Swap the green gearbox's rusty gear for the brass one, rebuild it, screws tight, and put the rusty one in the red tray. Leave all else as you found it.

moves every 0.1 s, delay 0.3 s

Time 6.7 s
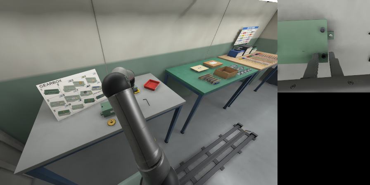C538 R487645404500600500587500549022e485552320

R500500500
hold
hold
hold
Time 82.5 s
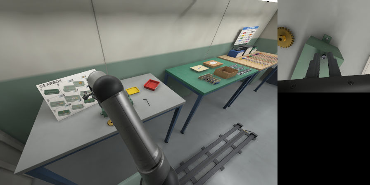C538 R431645384500600500423500563016e479552315

R500501500500558500500
R499501499500558500500
R500500500500554500500
R500499500500534500500
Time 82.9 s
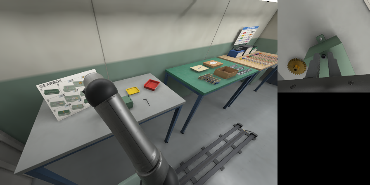C538 R431645384500600500502500600016e474553312

R500500500
hold
hold
R500500500500500500484
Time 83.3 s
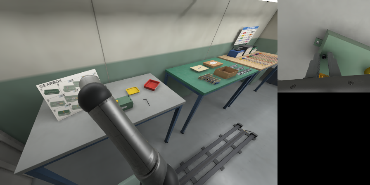C538 R431645384500600500561501579016e470554308

hold
hold
hold
R500500500500486500500
R500500500500463500500
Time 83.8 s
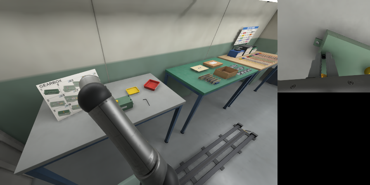C538 R431645384500600500561500579009e470554308

R500500500500447500500
R500500500500442500500
R500500500500442500500
R500500499500442500500
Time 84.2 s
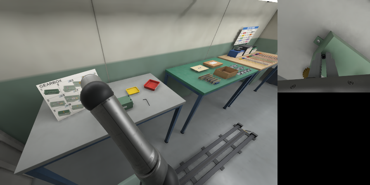C538 R431645384500600500528500596009e471554310

R500500499500442500500
R500500499499442500500
R500500500499442500500
R500500500499441500500
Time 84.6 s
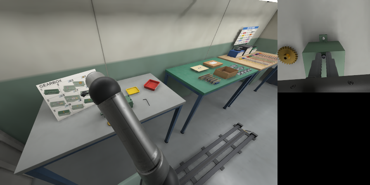C538 R431645384500600501442499582009e477552313

R500500499500441500500
R500500499500442500500
R500500499500442500500
R500500500499441500500
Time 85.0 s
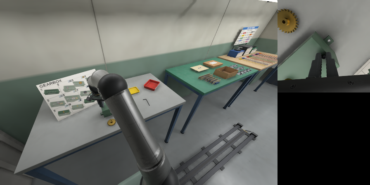C538 R431645384500600500400500506009e482551318

R500500500499442500500
R500500500500442500500
R500500499500442500500
R500500499500441500500
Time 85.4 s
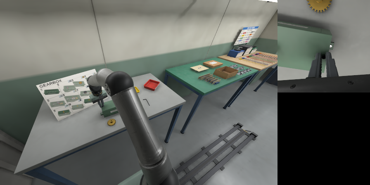C538 R431645384500600500433500425009e487551322

R500500500500441500500
R500500500500442500500
R500500500500442500500
R500500500500442500500
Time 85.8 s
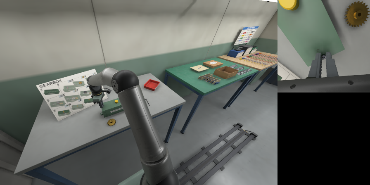C538 R431644384500600500517500401009e492552326

R500500500500442500500
R500500500500442500500
R500500500500442500500
R500500500499441500500
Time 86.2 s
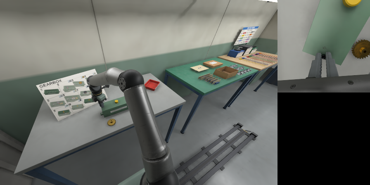C538 R431644384500600500587500451009e497554331

R500500500499455500500
R500500500500479500500
R500500500500495500510
R500500500500500500507
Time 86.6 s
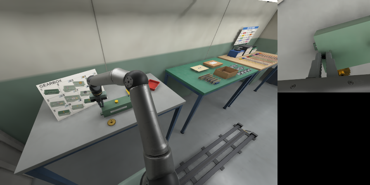C538 R431644384500600500593500535009e502557336

hold
hold
R500501499500513500500
R500500499500537500500
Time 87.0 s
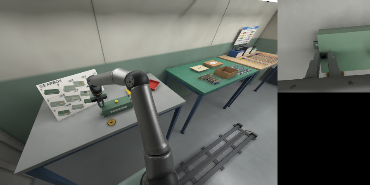C538 R431644384500600500589500545016e503558337

R500500500500554500500
R500500501500558500500
R500500501500558500500
R500499500500558500500
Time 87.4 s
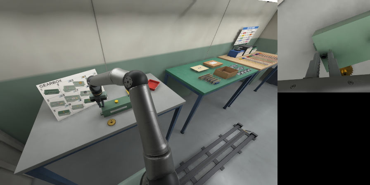C538 R431644384500600500600500509016e501556335

R500499499500559500500
R500500500500559500500
R500500500500558500500
R500500500500558499500
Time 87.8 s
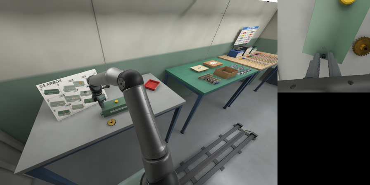C538 R431644384500600500569500428016e496554330

R500500500500559499500
R500500500500558500500
R500500500500558500500
R500500500500558500500
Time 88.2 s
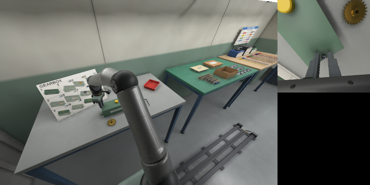C538 R431644384500600500487500401016e491552325

R500500500500559500500
R500500500500559500500
R500500500500558500500
R500500500500558500500
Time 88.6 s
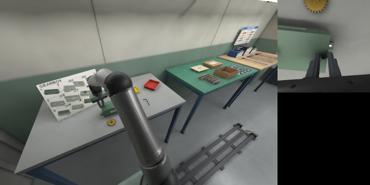C538 R431644384500600500414500448016e486551321

R500500500500558500500
R500501500500558500500
R500500500500558500500
R500500500500559500500
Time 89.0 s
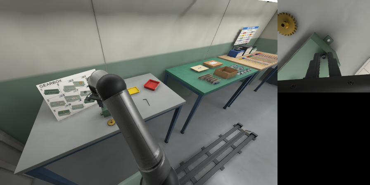C538 R431644384500600500406500535016e481551317

R500500500500559500500
R500500500500558500500
R500500500500558500500
R500500500500558500500
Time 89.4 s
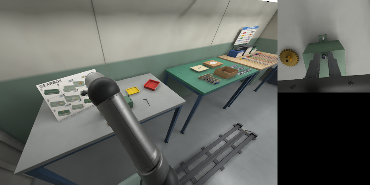C538 R431644384500600500469500595016e476552313

R500500500500545500500
R500501500500521499500
R500501500500505499500
R500500500
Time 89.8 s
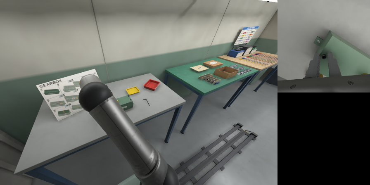C538 R431644384500600500552500585016e470554309

hold
R500499500500500500484
R500500500
hold
hold
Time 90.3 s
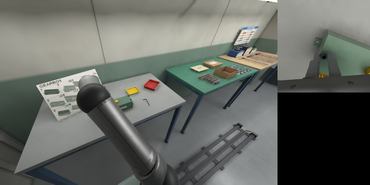C538 R431645384500600500561500579016e469555308

R500500500500486500500
R500500500500462500500
R500500500500447500500
R500500499500443500500
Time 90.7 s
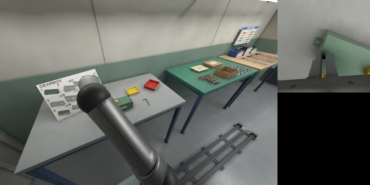C538 R431644384500600500561500579008e469555308

R500500499499442500500
R500500500499441500500
R500500500499442500500
R500500500500442500500
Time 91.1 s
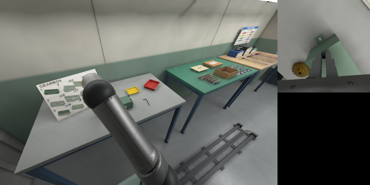C538 R431644384500600501495499600008e473553311

R500500500500442500500
R500500500499442500500
R500500500499442500500
R500500500500441500500
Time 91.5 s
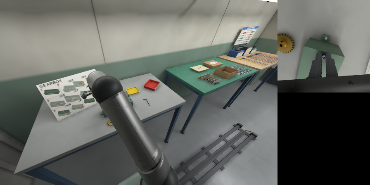C538 R431644384500600500419500558008e479552315

R500500500500441500500
R500500500500442500500
R500500500500442500500
R500500500500442500500
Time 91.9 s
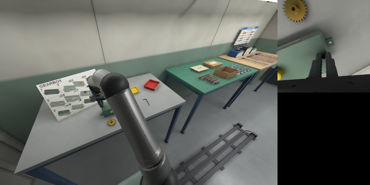C538 R431644384500600500404500472008e484551319

R500500500500441500500
R500500500500441500500
R500500500499442500500
R500500500500442500500
